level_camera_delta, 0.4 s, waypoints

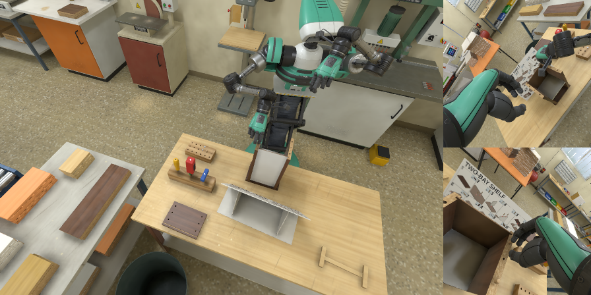R 206 862 703, -4 99 -10, -32 -10 -94, 15, tips 15 32 125, 24 61 124, 6 62 125, -10 41 66, -22 39 59. L 426 603 790, 6 100 0, 66 -4 75, 22, tips 15 -28 124, 24 -66 126, 7 -65 125, -10 -40 66, -21 -39 59. Base. Camera 1209, 2 80 60, 100 -3 0

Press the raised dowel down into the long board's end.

R499525501506500500504t500500500i502509504m500500500r500500500l500500500 L499501500500500500500t500500500i500499500l499500500 B500500500
